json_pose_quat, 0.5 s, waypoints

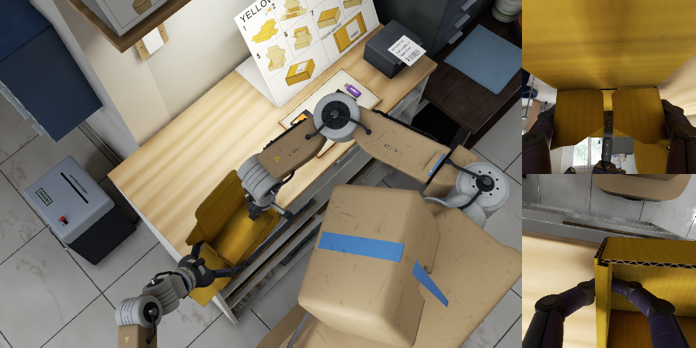R 405 -64 18, 14 -7 -99, -11 99 -9, 3, tips 0 -12 144, 0 8 144. L 389 86 26, 9 -79 -61, 99 11 0, 107, tips 0 63 149, 0 -61 150. Base. Camera -8 224 1347, 33 -24 -91, -69 -72 -6
{"right": {"position": [0.405, -0.064, 0.018], "rotation": [0.066, -0.056, 0.995, -0.041], "gripper": 0.003, "thumb": [0.000, -0.012, 0.144], "index": [0.000, 0.008, 0.144]}, "left": {"position": [0.389, 0.086, 0.026], "rotation": [0.328, 0.599, 0.669, -0.293], "gripper": 0.107, "thumb": [0.000, 0.063, 0.149], "index": [0.000, -0.061, 0.150]}, "base": [0.000, 0.000, 0.000]}

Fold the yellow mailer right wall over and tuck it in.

{"right": {"position": [0.405, -0.064, 0.017], "gripper": 0.000, "thumb": [0.000, 0.006, 0.136], "index": [0.000, -0.020, 0.128]}, "left": {"position": [0.389, 0.086, 0.025], "gripper": 0.085, "thumb": [0.000, 0.041, 0.150], "index": [0.000, -0.027, 0.150]}}
